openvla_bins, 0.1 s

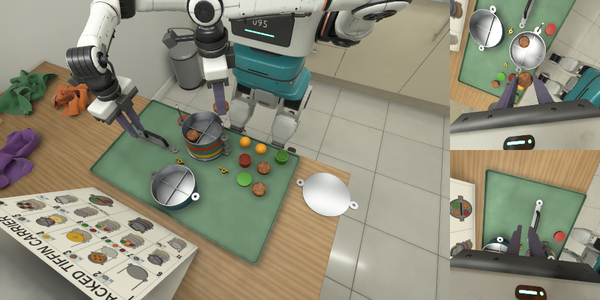R -282 -61 707, 8 51 86, 40 -80 44, 18. L -12 -127 610, 8 52 85, -12 -84 52, 42. Base. Camera 679, -7 -51 -85

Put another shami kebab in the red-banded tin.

123 128 129 129 133 133 37 121 128 139 127 123 120 79 128 128 128
